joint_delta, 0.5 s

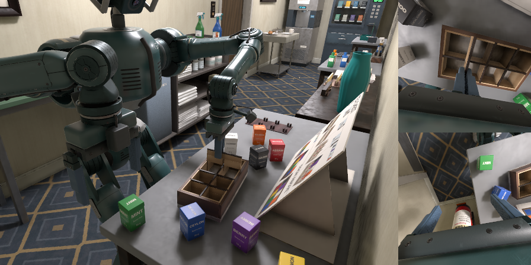R joints 124 76 -110 113 -78 99 -144, 382 -367 220, 1 0 -100, 0 100 0, 110. L joints 101 17 -107 103 -83 74 91, 399 14 95, 0 0 -100, 13 -99 0, 3. Torso joints 356. Base. Camera 732 -622 516, -48 76 -44, 84 55 2

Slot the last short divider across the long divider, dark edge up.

R501499501499501501500500 L498495482499495482502497 T499 B500500500
